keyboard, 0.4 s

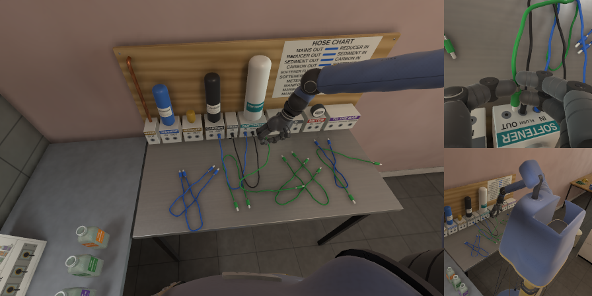R 209 745 636, -32 95 3, -94 -31 -15, 0, tips 0 -14 158, 15 6 159, -15 12 160. Base. Head -9 51. Camera 884, 0 78 62, 100 0 0

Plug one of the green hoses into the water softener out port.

> a4 f41 w40 j1 x1
